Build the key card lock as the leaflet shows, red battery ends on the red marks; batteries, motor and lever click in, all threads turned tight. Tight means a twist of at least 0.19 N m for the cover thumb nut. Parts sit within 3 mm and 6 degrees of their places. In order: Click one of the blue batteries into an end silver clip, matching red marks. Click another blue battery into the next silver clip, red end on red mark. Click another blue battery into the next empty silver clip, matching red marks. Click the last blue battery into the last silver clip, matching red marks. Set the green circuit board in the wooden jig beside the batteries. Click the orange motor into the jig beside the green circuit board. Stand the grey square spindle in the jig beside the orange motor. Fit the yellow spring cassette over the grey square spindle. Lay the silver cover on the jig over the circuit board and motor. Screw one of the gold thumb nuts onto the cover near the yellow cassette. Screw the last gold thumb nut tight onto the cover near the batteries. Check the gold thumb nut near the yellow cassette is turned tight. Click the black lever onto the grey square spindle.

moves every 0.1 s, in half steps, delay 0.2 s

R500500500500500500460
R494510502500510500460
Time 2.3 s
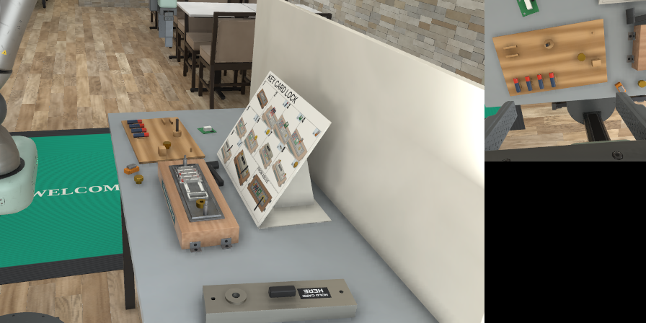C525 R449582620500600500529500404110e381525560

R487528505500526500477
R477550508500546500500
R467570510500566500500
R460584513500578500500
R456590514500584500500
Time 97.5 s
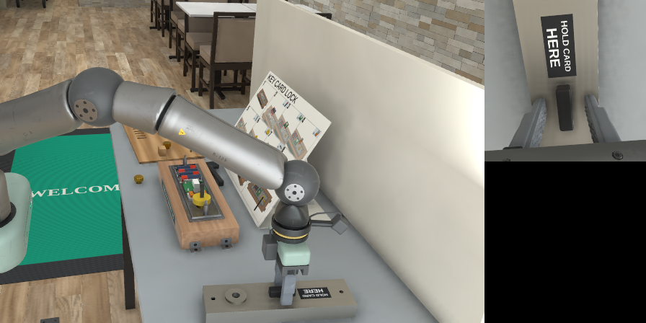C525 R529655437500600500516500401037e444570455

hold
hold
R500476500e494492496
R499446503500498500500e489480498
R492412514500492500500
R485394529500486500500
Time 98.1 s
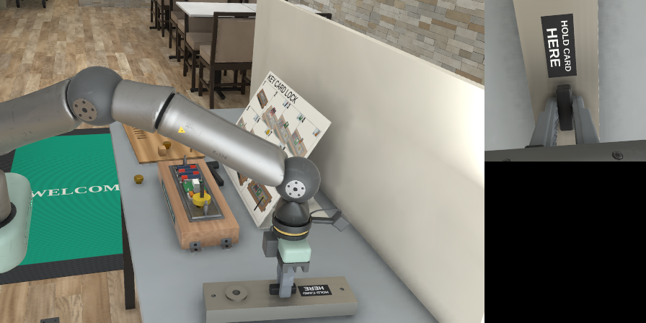C525 R529652437500600500516500401016e444570454

R470400553500472500500
R458420577500458500500
R448450598500448500500
R442476609500442500500
R439490612501440502500
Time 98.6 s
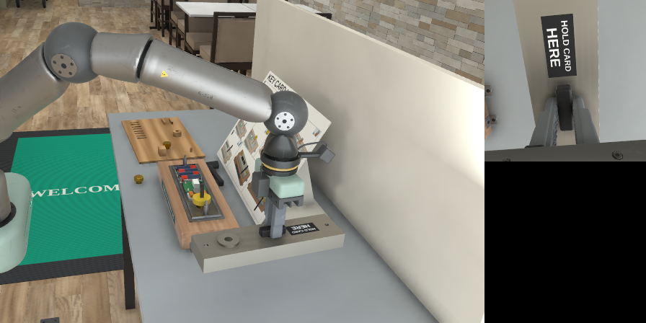C525 R520627455501600500547500412016e431549461

R439492612501440502500
R440494609500440500500e460462523
R440494609500440500500
R440494611501440502500
R439494614501440502500
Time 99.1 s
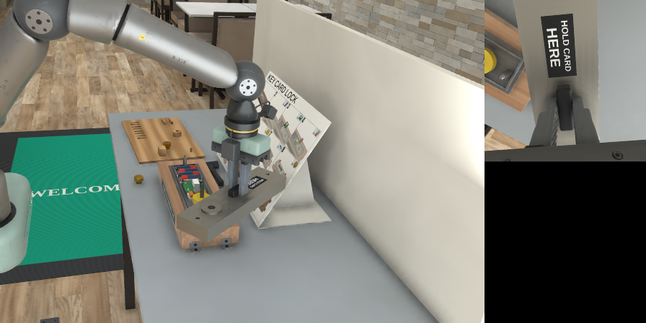C525 R504625482501600500585499448016e421538468

R440494611500442500500
R440494609500442500500
R441496607500442500500
R446500598500448500500
R462508571501462502500
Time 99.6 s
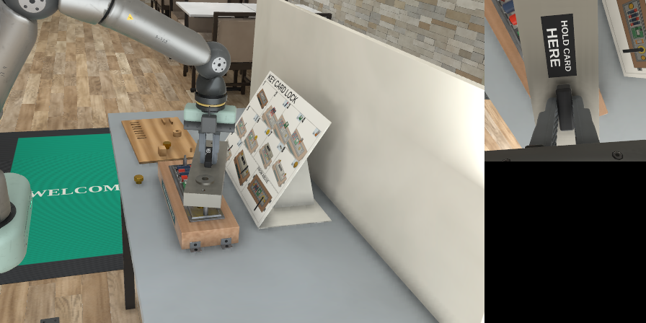C525 R486624517501600500600499509016e412530478

R478514540501478502500
R491510516500490500500
hold
hold
hold
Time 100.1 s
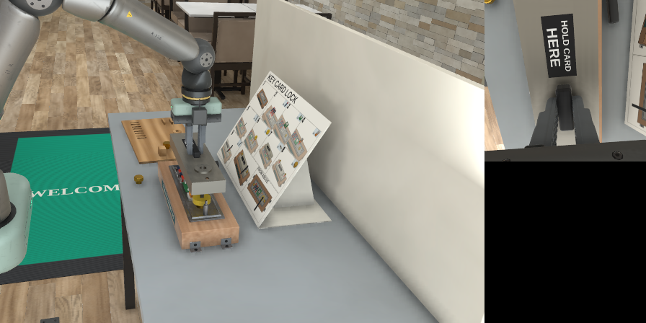C525 R480626527500600500595500530016e412530480

R500516500e512506491
R500534500503502501500e520512491
R502540499
R500538500
R500534500
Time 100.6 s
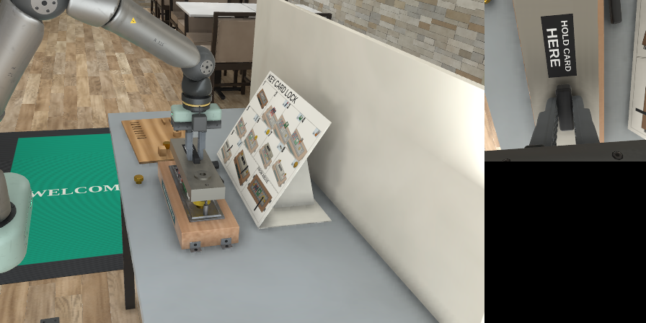C525 R480633527500600501596500529016e416532479

R500530500
R500526500
R500520500
R500516500
R500520500
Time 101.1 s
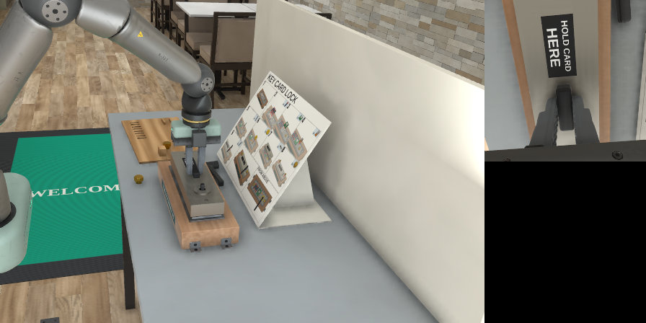C525 R480640527500600501596500529016e419535480

R500522500
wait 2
R500512500
R500502500
hold
R500500500
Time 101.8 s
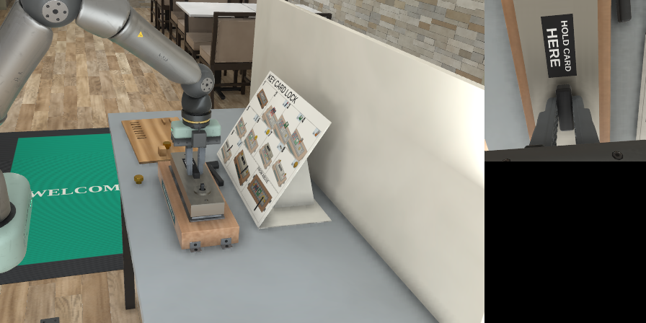C525 R480640528500600501596500529016e419535480

hold
hold
R500502500500500500500
hold
R500504500
hold
hold
R499504498
hold
R498504501
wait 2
R501504502
hold
R503504501
hold
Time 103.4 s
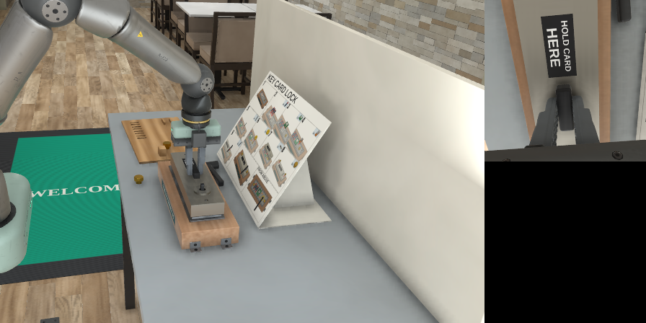C525 R480640527500600501596500529016e419535480

R502504499
R501504497
hold
R501504496
R498504494
hold
R496504499
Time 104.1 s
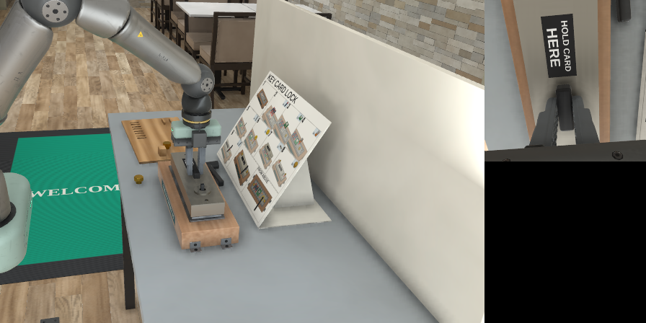C525 R480640527500600501596500529016e419534480

hold
R496504501
R495504504
R496504508
R500504506
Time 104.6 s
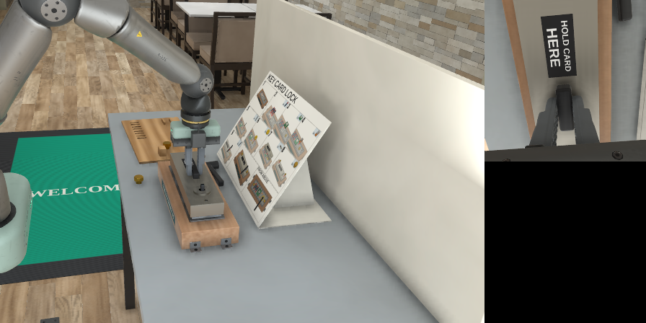C525 R480640527500600501596500529016e419534480

R501504504
R500500500
R497500499
R500504500
R500506500
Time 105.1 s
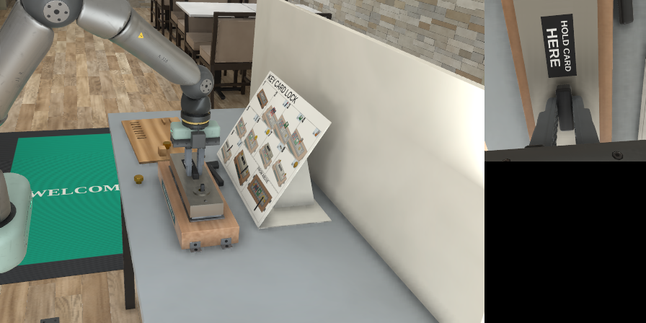C525 R479641528500600501596500529016e419535480

R500506500502500499500
R498506501
R500506500
R500506500501500502500
R500508500503498501500
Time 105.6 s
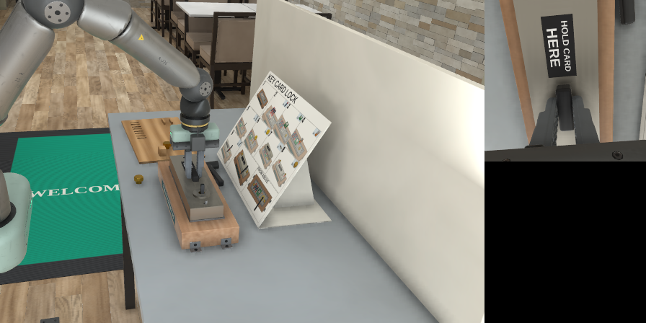C525 R479643528500600501596500529016e420535480

hold
hold
R498506501501500502500
hold
R498506501498502501500
R500498500500500500500
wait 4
R500500500500500500512
hold
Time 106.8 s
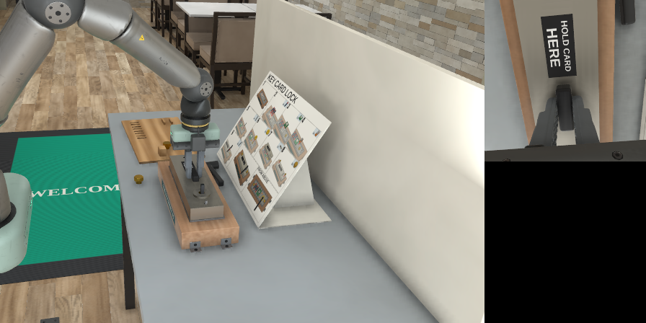C525 R480643528500600501596500529016e420535480

R500496500
R498476501
R489452506500498500500
R458438526500492500500
R428438548500486500515
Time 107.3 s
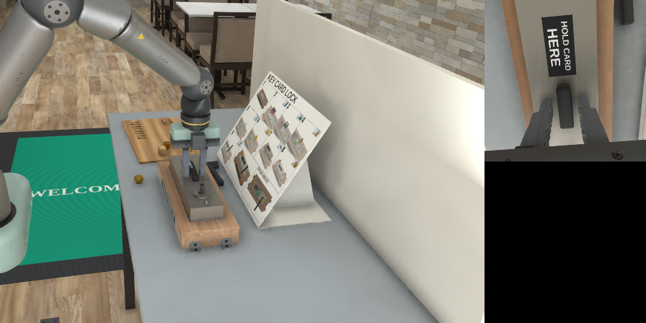C525 R479641528500600501596500529028e419534480

R406460562498482501500
R395488568498480501500
R395516568498480501500
R400540564500480500500
R424572549500484500500
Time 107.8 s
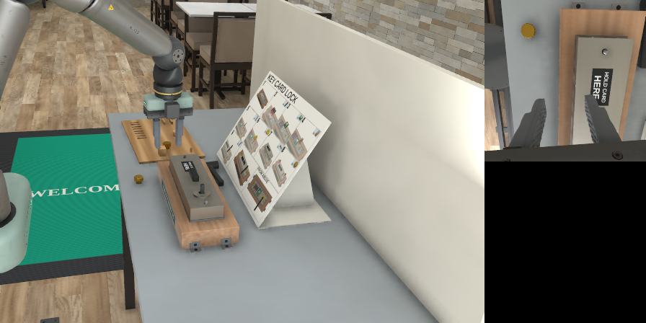C525 R456629543500600500590500544043e402525487

R450592531500490500500
R476582517
R492556507
R498528501
hold
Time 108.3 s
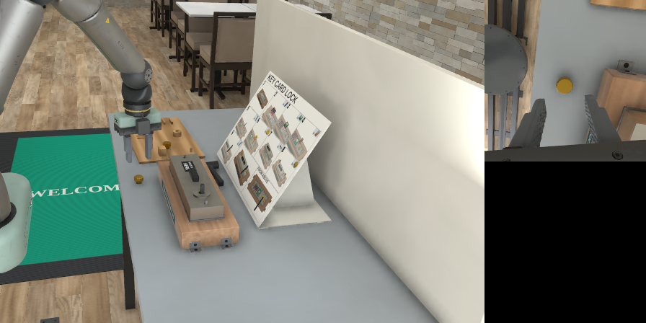C525 R441649553500600500585500553043e410530494

R500500500
R500500500
R500504500
R500520500
R502540499499498503500
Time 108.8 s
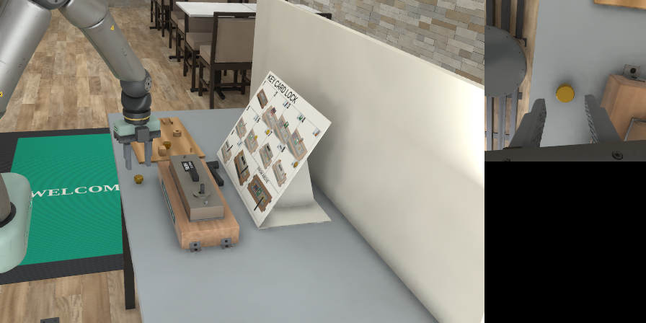C525 R441651553500600500585500552043e411530495

R502546499
R500538500500500500500
R498520501
hold
hold
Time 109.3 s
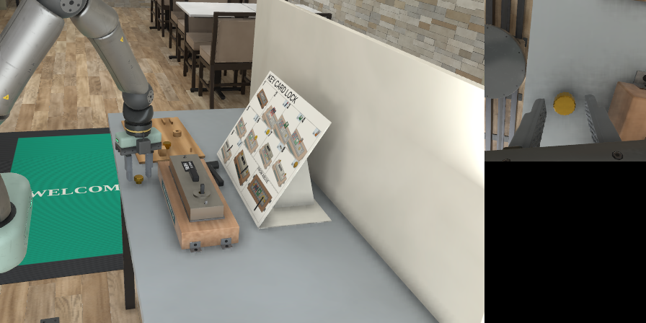C525 R441661553499600500585501553043e418534498

R500500500500500500460
R500500500500500500460
R500500500500500500472
hold
hold
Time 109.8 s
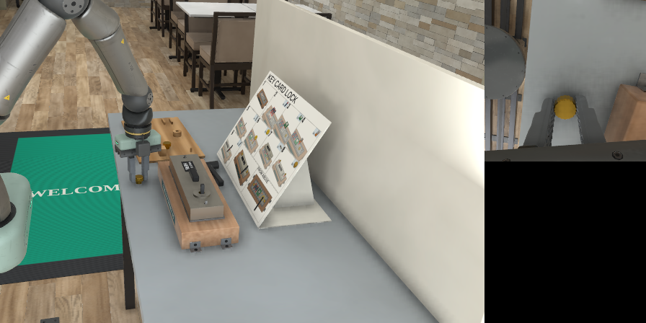C525 R441661553499600500585501553023e418534498

hold
R502478499
R502452499
R504424494500498500500
R512402487500496500500e444464457
R525396470500492500500
R539404454500486500500
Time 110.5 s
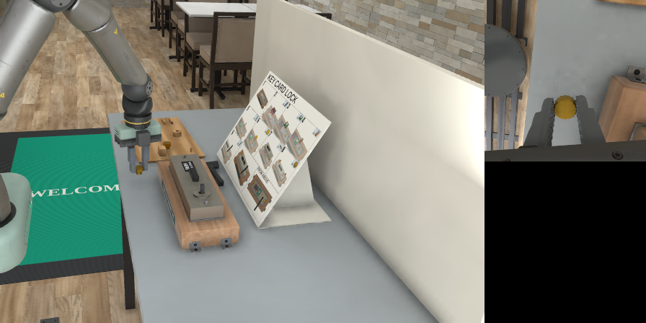C525 R441651553500600500584500554023e411530494

R554428438500480500500
R567456422500478500500
R577480412500474500500
R578496410498472501500
R577502408498474501500
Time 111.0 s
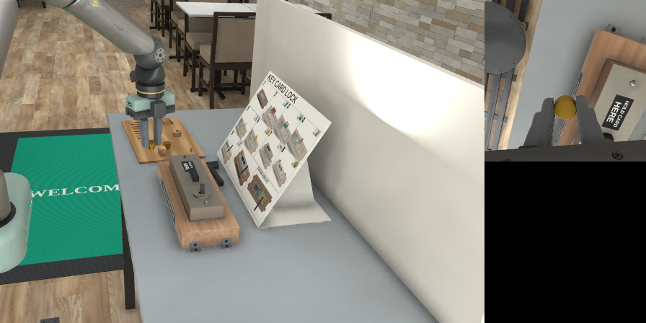C525 R454628538500600500576500565023e399524483

R577502408500474500500
R578502410500472500500e536526446
R577506412499472498500e540530445
R572520416499476498500
R561532427500480500500
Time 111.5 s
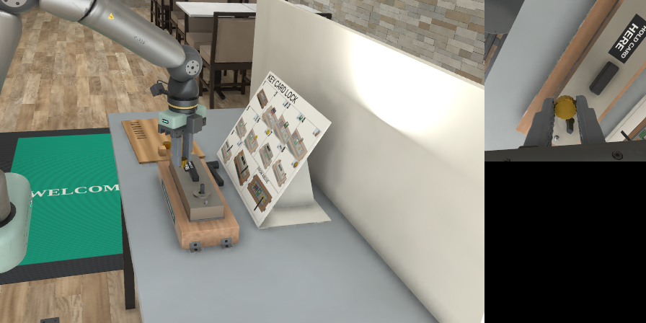C525 R475628513499600500556501583023e408529470

R539538456500486500500
R517536481
R503520497499498498500
R500506500
hold
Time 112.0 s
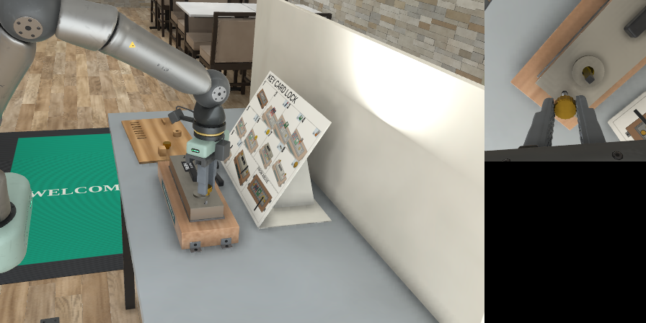C525 R489636497499600500542500591023e417537460

hold
R500508500
R502518499
R502518499500502500500
R500514500
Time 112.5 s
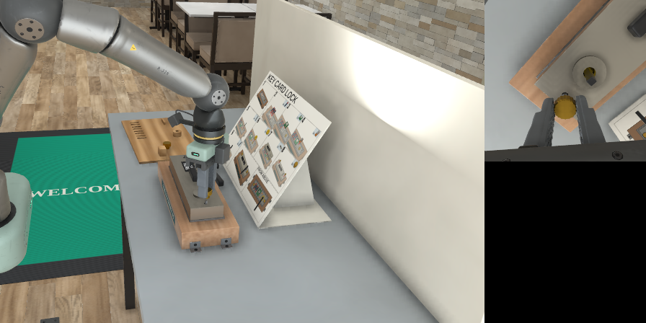C525 R489638497500600500541500591023e418538460

hold
hold
R498506501
R498502501
hold
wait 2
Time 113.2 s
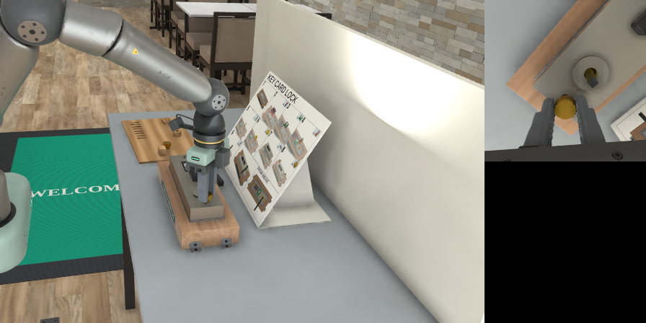C525 R489640497500600500542500591023e419538460

hold
hold
R500502500
R500504500
R502506499
R502506499
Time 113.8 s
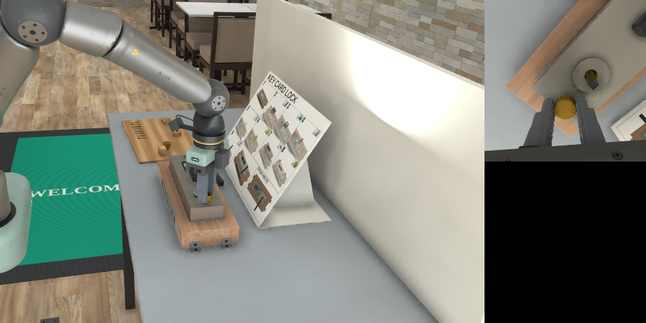C525 R489640497500600500542500591023e419538460

hold
R502504499
hold
R500504500
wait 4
R500506500
hold
R499504498
R498504501
R499504503
R501506502
R503506501
R503504501
hold
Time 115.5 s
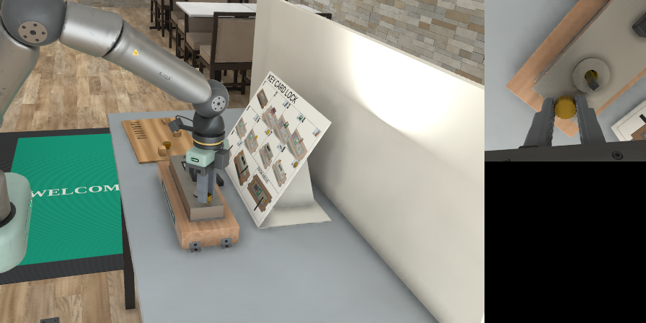C525 R489640497500600500542500591023e419539460

R504504499
hold
hold
R503504497
R501504496
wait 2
R497506497
hold
R497504497
R496504499500500500500
R496506501
hold
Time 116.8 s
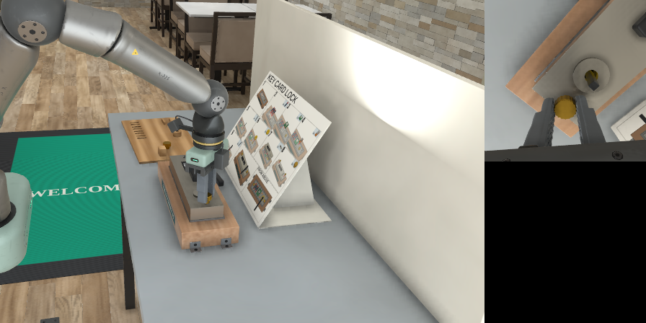C525 R489640497500600500542500591023e419538460

R497506503
R498504505
hold
R500506506
R502506506
R505504507
hold
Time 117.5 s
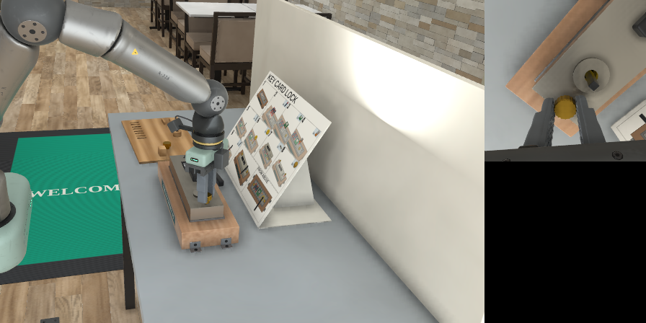C525 R489640497500600500542500591023e419538460

R506504506
R503504503
R503504501
R500504500
R497504499
hold
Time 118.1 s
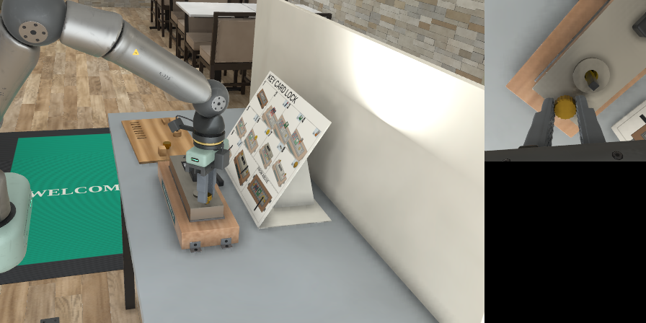C525 R489641497500600500542500591023e419538460

R495504498
hold
R497506499
R497506497
R496506495
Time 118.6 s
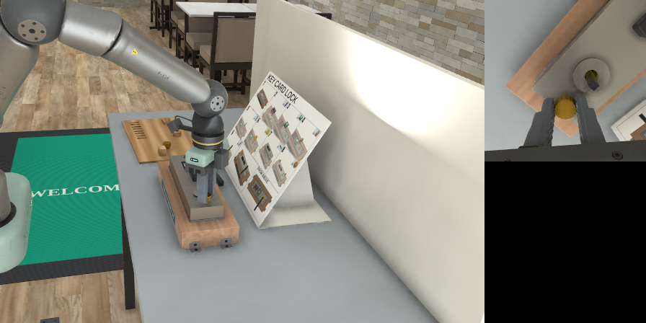C525 R489641497501600500542500591023e419538460

R495506493
R495504493
R495504491
R494506489
R495506493
R498508494
R499508496498502501500
R499504498
